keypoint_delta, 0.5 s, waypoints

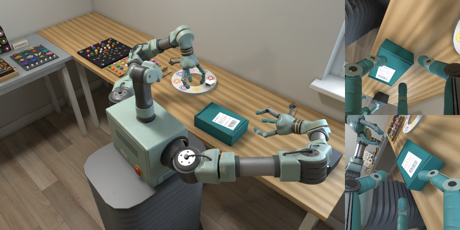R 361 864 928, -72 34 60, 26 94 -22, 64, tips 0 -40 147, 35 20 146, -35 20 146. L 81 830 1182, 19 97 -18, -29 23 93, 64, tips 0 40 147, 34 -20 147, -35 -20 147. Base. Camera 1032, -2 66 75, 100 3 0

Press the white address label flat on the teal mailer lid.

R499499500499496500501504499t500500500i500500500m500500500 L558524448488493494474516542t500485500i489507500m513507500 B500500500
